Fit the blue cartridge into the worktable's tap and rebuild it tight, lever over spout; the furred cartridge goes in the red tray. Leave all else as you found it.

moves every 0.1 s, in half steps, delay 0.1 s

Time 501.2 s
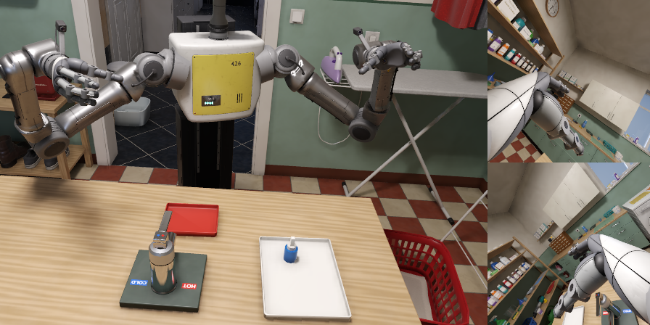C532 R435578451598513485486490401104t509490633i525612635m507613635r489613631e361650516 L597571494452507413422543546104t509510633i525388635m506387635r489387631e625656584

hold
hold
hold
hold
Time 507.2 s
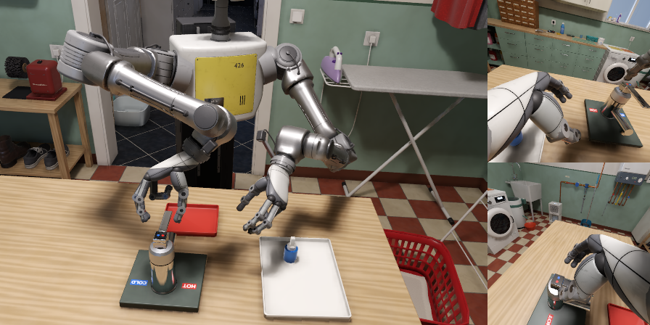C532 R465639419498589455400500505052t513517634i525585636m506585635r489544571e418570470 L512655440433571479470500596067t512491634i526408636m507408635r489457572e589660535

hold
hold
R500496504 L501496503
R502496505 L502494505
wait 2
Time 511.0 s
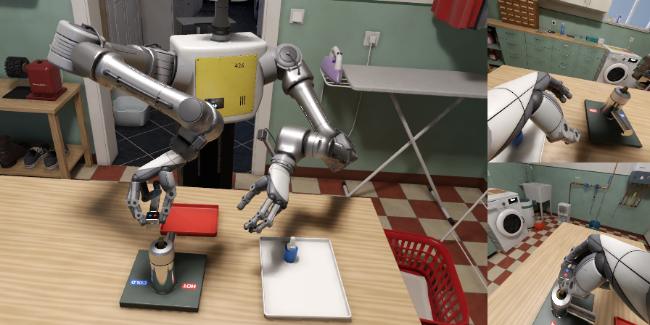C532 R460638415505588453400502492022t515530634i528567636m507568635r489546560e412566473 L512654441432571479470500595067t512491634i526408636m507408635r489457572e589660535

R452532513493462497500t506541481
R452532513493464497500t506541481
R450530512493464497500t506541481 L497496501
R451532510494464495500t506541481 L481492489
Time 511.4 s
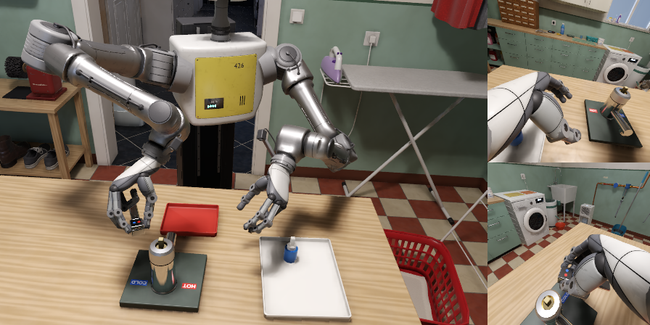C532 R450645416520585452406503466021t515530634i528567636m507568635r489546560e395568480 L512654441432571479470500595067t512491634i526408636m507408635r489457572e589660535

R451532510494464495500t506541481 L458486476
R451532510493464497500t506541481 L434480462
R450532512493464497500t506541481i494476490 L423476453
R450532512494464495500t506541481 L416474449e452430438
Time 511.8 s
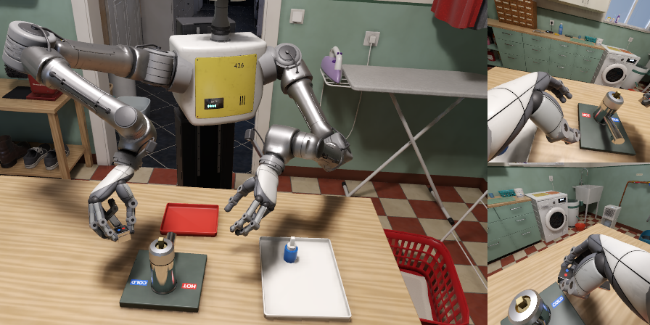C532 R441652418535582455418503443021t515530634i528567636m507568635r489546560e378572490 L502652434432571480471499596067t512491634i526408636m507408635r489457572e583656529

R451530510494462495500t507541481 L414472448e464404436
R452532508493462497500t507542481 L416470447e460394439
R454532509493464497500t507542481 L418474448e447394444
R459534507493464497500t507542481 L423490453e436418457
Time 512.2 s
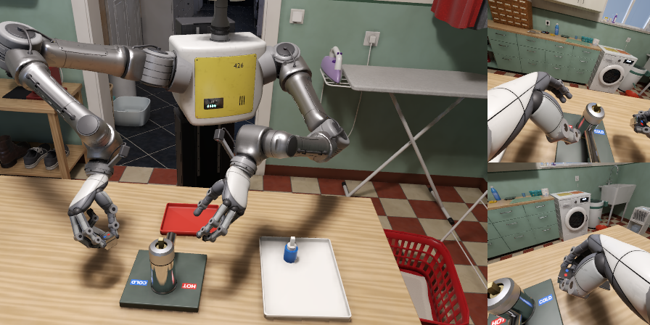C532 R431659420548579462437502423021t515530634i529567636m507568635r489546560e364576502 L484647423433571480471499596067t512491634i526408636m507408635r489457572e574639516

R464538505494466495500t507542481 L428510460
R471550504495478496500t507542481 L442536473
R478564505498490499500t507542481 L457554484
R489574504t507542481 L473556492
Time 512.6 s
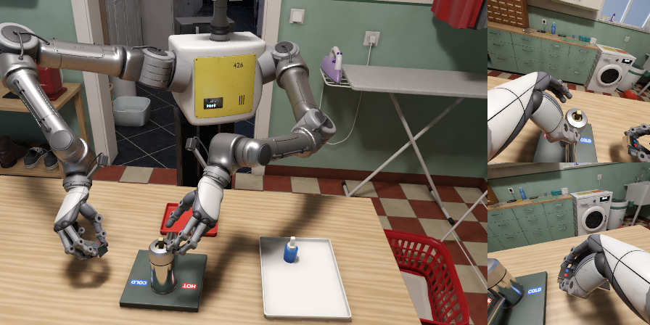C532 R425669421557576470453500412021t515530634i529567636m507568635r489546560e359579509 L470651415433571480471499596067t512491634i526408636m507408635r489457572e561628510

R496574503 L482548496
R501560503 L489526499
R500544504
R500528504e501530487
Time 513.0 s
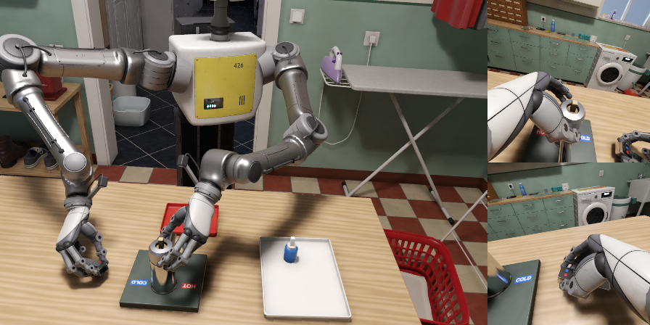C532 R424683421557577471454500411021t515530634i529567636m507568635r489546560e361584502 L466659413432571479470500596067t512491634i526408636m507408635r489457572e555632510

R501518503e495528497
L503498504
R502500501
hold
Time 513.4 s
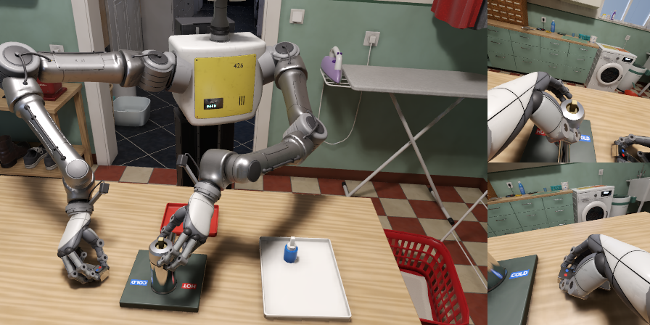C532 R424687421557577470454500411021t515530634i529567636m507568635r489546560e361589501 L466659413433571479470500595067t512491634i526408636m507408635r489457572e555632510

hold
hold
Rt509542480i493475489
Rt504523493i496487496m499490496 Lt501497500i500503500m500504500
Rt500499500i501500500m500499500 Lt501495500i500505500m500505500
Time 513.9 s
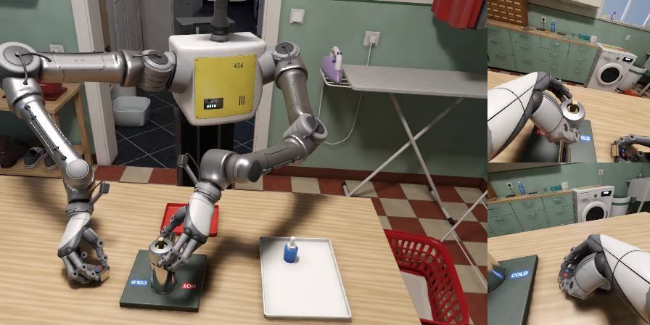C532 R424687421557577470454500411021t515530634i528567636m507568635r489546560e361589501 L466659413433571479470500595067t512491634i526408636m507408635r489457572e555632510

R502498501i502500500m500501500 Lm500505500
Ri501501500 Lt501496500i500505500m500505500
Rt500501500m500501500 Lt501496500i500505500m500505500
Rt500500499i500501500m500501500 Lt501496500i500505500m500505500
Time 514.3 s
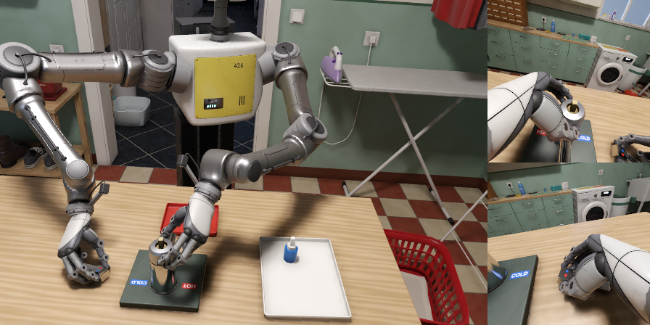C532 R424687421557577470453500411026t515527634i529569636m507570635r489546560e361589501 L466659413433571479470500595057t513486634i526413636m507413636r489457572e555632510

Rt500497499i500505499m500505499r500500501 Lt500501500i500505500m500505500
Rt499494500i500511499m500509500r500498505 Li500505500m500501500
R494486508t499492500i498512499m500511500r500497507 Lt501490499m500504498r500500499
R480468515t499492500i498511500m500511500r500497507 Lt503469494i499512498m500513496r500500497
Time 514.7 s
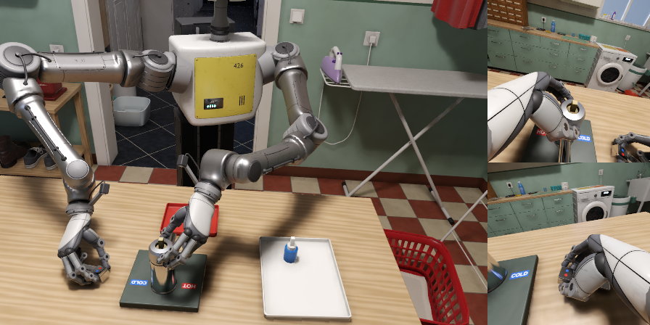C532 R424687421557577470453500411034t514525634i529574635m507575635r489546562e361589501 L466659413433571479470500595053t513486634i526418636m507417636r489457572e555632510

R472452518t499491500i498509500m500510500r500499506 Lt505453485i498522494m499522492
R476446518500502500500t498491500i499509500m500510500r500500504 Lt505450483i497525493m499524492r500500497
R485448513504512502500t498490500i499510500m500511500 Lt506450482i497528492m499526491r500500497
R495456506505524503500m500507500r500500501 Lt505450482r500500497
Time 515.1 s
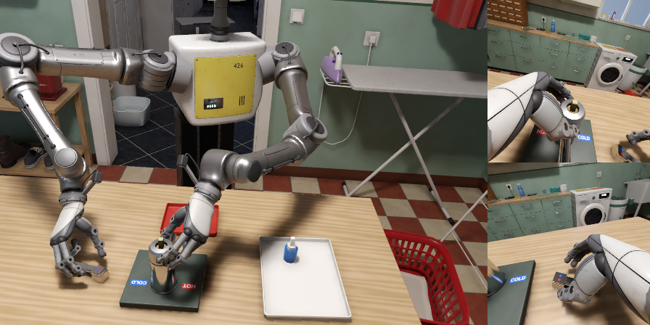C532 R419679423556577470453500412058t513514634i526588635m507589635r489543570e357584508 L466659414433571479470500595048t513483634i526419636m506419635r489457568e555632510

R503462504509532504500m500503500r500500501 L501490503t505450481r500500497
R507464503509534504500t500499500 L501482503t506450481r500499497
R510462502509536504500 L500472504t506449481r500499497
R513460501509536504500 L500462504t506449480i497526492r500499497
